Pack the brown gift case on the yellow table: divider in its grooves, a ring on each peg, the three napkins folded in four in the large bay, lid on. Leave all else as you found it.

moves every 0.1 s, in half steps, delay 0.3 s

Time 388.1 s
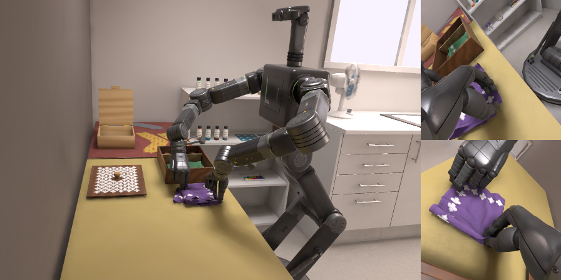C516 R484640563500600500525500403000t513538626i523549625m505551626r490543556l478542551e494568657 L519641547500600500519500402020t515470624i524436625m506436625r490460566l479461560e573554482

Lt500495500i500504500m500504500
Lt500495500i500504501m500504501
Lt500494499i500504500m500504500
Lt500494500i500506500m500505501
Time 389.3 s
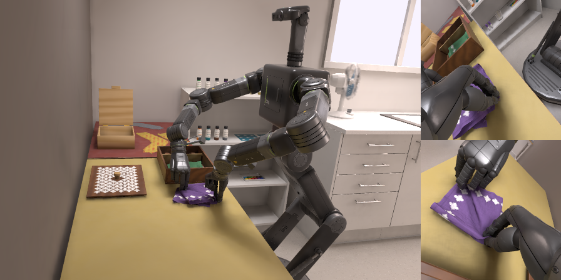C516 R484640563500600500525500403000t513538626i523549625m505551626r490543556l478542551e494568657 L519641547500600500519500402000t514459625i524451625m506446625r490460566l479461560e573554482

L503502501r500500497
L502492499t504482493m499509496r500500497l500500498
L498482497499504498500r500500497l500500498
L492476491500510500500l500500498
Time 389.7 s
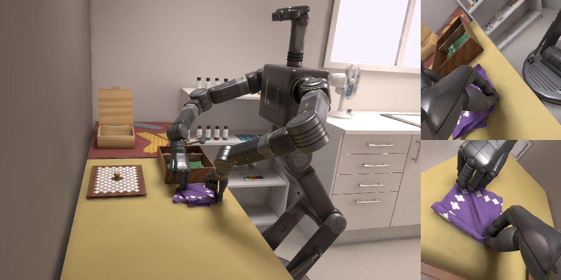C516 R484640563500600500525500403000t513538626i523549625m505551626r490543556l478542551e494568657 L519641547500600500519500402000t513457624i523455624m506447625r490460562l479461556e573554482

L483480484500514500500r500499497l500499498
L480488479500516500500t503485494l500499498
L479496480500518500500
L480508486r499499499l500499499
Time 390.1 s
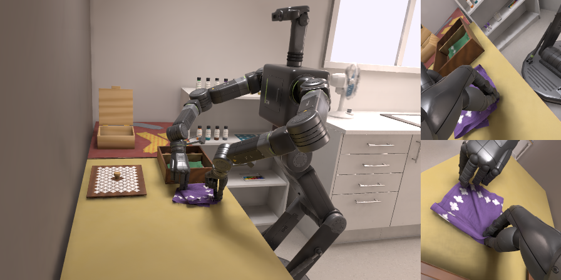C516 R484640563500600500525500403000t513538626i523549625m505551626r490543556l478542551e494568657 L518638546500600500515500401000t514455623i524454624m505449625r491460559l479461553e573553482

L483518492500506500500
L491514496r499498499l500499499
hold
L501498502
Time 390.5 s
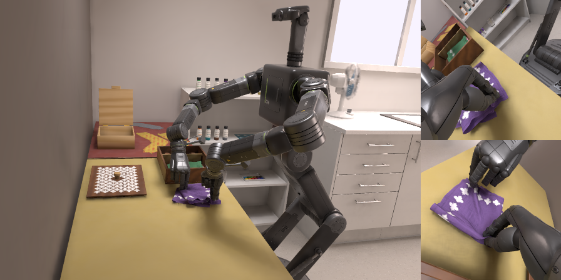C516 R484640563500600500525500403000t513538626i523549625m505551626r490543556l478542551e494568657 L514639542500600500506500400000t514455623i524454624m505449625r490459557l478459552e570555483

hold
hold
hold
hold
hold
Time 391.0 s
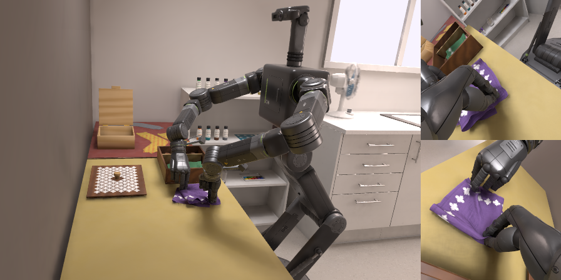C516 R484640563500600500525500403000t513538626i523549625m505551626r490543556l478542551e494568657 L513640541500600500505500400000t514455623i524454624m505449625r490457556l478458551e569555484

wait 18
L507486512500496500500e504488495
L515476521500492500500e509482492
L522480531498486501500e511482491
L527496537498484501500
L521512527500488500500
L510522513
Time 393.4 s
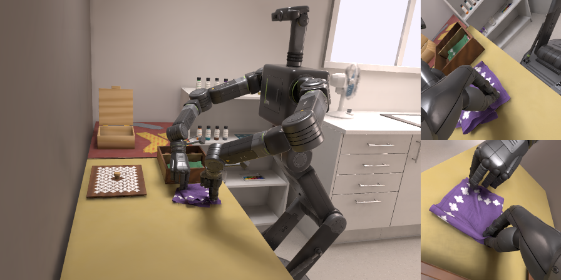C516 R484640563500600500525500403000t513538626i523549625m505551626r490543556l478542551e494568657 L515637545500600500510500401000t514455623i524454624m505449625r490457556l478458551e571553483

L502522499
L499512491
L498504485
L499504479
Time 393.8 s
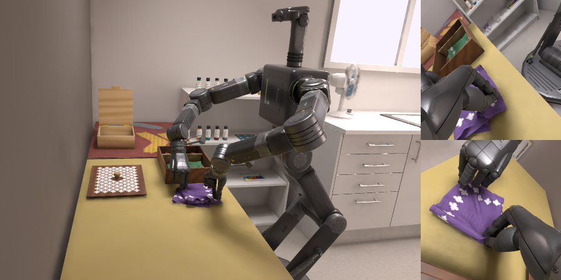C516 R484640563500600500525500403000t513538626i523549625m505551626r490543556l478542551e494568657 L518641548500600500515500401000t514454623i524454624m505449624r490457556l478458551e571554483

L498504478
L498504478
L498504485
hold
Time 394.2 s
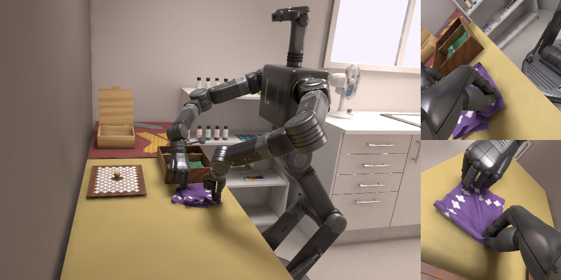C516 R484640563500600500525500403000t513538626i523549625m505551626r490543556l478542551e494568657 L517641544500600500515500401000t514454623i524453625m505449624r490457556l478458551e572555482

hold
hold
L503478501t503489495i498504498m500505497r500500501l500500501
L500456507t502503499i500494501m501495500r500501502l501501503
L492450529497496499500t501518501i501483501m501485501r500502505l501502507e487470498
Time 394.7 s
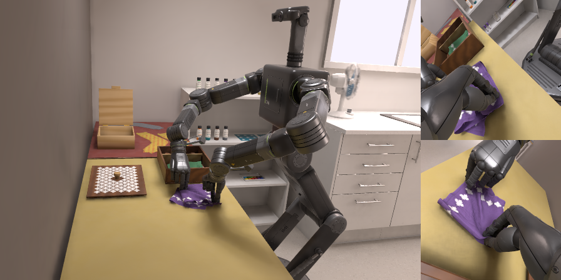C516 R484640563500600500525500403000t513538626i523549625m505551626r490543556l478542551e494568657 L516641543500600500515500401000t514454623i524453625m505449624r490457556l478458551e573555482

L485462552495492499500t502521502i501479502m501487501r500502508l500501505e466480509
L479476569493492500500t501518501m500487501l500501503e448486518
L476484576493492500500i499490499r500500504l500500502e440492525
L476494576495494499500t500503500r500500502e434496531
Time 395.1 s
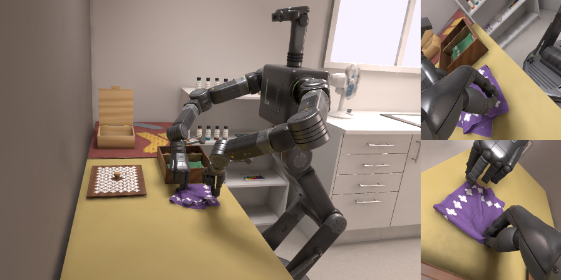C516 R484640563500600500525500403000t513538626i523549625m505551626r490543556l478542551e494568657 L515634547500600498518498402015t515468624i524440626m506437625r490460562l478460557e571550482

L478500575497496499500l501500502
L480506571i500499500
L482506563
L489504540
